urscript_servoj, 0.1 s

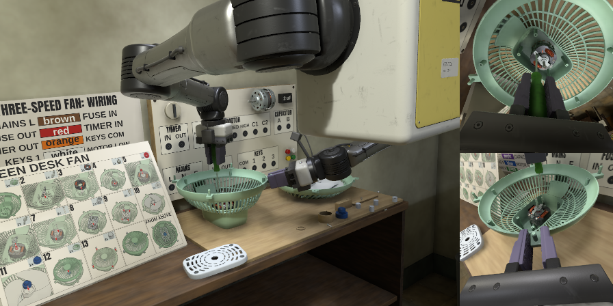R joints 39 55 -87 119 -48 -30 -79, 435 -139 133, 74 62 -26, 64 -76 0, 16. L joints 84 3 -102 68 89 -76 2, 575 -47 190, 0 0 -100, -89 -45 0, 19. Torso joints 430. Base. Camera -314 591 431, 77 -60 -20, -62 -78 -6
servoj([0.6743, 0.9679, -1.5238, 2.0845, -0.8345, -0.5219, -1.3844]) # right
rq_move(212) # right
servoj([1.4692, 0.0609, -1.7888, 1.1830, 1.5597, -1.3228, 0.0316]) # left
rq_move(202) # left
set_torso([0.430])
set_base([0.000, 0.000, 0.0000])

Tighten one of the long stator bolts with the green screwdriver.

servoj([0.6718, 0.9667, -1.5226, 2.0813, -0.8396, -0.5190, -1.3809]) # right
rq_move(231) # right
servoj([1.4695, 0.0581, -1.7933, 1.1785, 1.5605, -1.3208, 0.5636]) # left
rq_move(223) # left
set_torso([0.431])
set_base([0.000, 0.000, -0.0001])
